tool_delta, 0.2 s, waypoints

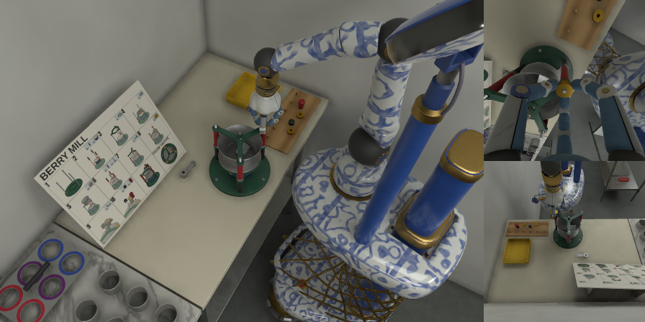R 72 1033 866, 0 100 1, 80 0 -60, 23, tips 0 -20 146, 17 11 146, -15 9 147. Base. Camera 1222, 0 82 58, 100 -1 0

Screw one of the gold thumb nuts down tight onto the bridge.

R500500499500500502485t500508496i490493495m511494494 B500500500
